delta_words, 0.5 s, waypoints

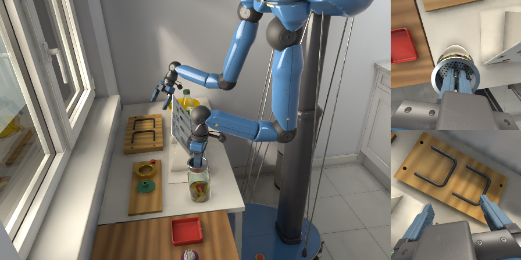R -254 753 1617, -49 84 -22, -66 -20 72, 94. L -34 749 1015, -10 99 3, 25 0 97, 11. Base. Camera 925, -3 50 86, 100 6 0

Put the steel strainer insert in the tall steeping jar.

R right 0 L down 28 away 1 open 12 B500500500
